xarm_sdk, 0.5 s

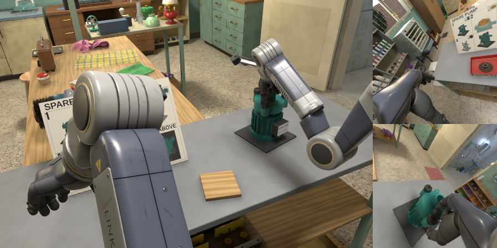R 430 -484 182, 1 0 -100, 0 -100 0, 22, tips 14 20 124, 16 71 125, 6 43 71, -10 41 61, -22 40 56. L 513 241 329, 0 0 -100, -100 -3 0, 96, tips 15 12 123, 21 -106 124, 4 -106 125, -13 -107 122, -28 -104 102. Base. Camera 224 432 667, 42 -73 -53, -88 -47 -4
right.set_servo_cartesian([429.5, -483.6, 181.7, 179.8, -0.3, -0.2])
right.set_gripper_position(197)
right.move_thumb(13.6, 19.7, 123.8)
right.move_index(16.0, 71.3, 125.4)
right.move_middle(6.3, 42.7, 71.0)
right.move_ring(-9.8, 40.7, 61.2)
right.move_little(-21.6, 40.1, 56.3)
left.set_servo_cartesian([513.5, 240.9, 328.6, 179.7, -0.1, -88.2])
left.set_gripper_position(850)
left.move_thumb(15.1, 12.0, 123.1)
left.move_index(21.1, -105.7, 124.2)
left.move_middle(4.0, -106.2, 125.3)
left.move_ring(-12.5, -106.9, 121.5)
left.move_little(-28.1, -104.4, 102.2)
base.move(0.0, 0.0, 0.0)

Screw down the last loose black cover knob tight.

right.set_servo_cartesian([418.6, -482.0, 227.2, 179.7, -0.3, 4.8])
right.set_gripper_position(423)
right.move_thumb(14.7, 4.0, 124.5)
right.move_index(14.5, 90.4, 125.4)
right.move_middle(6.3, 43.8, 74.1)
right.move_ring(-9.7, 40.6, 64.2)
right.move_little(-21.3, 39.5, 59.6)
left.set_servo_cartesian([513.2, 239.9, 329.0, 179.8, 0.0, -88.3])
base.move(0.0, -0.1, 0.0)
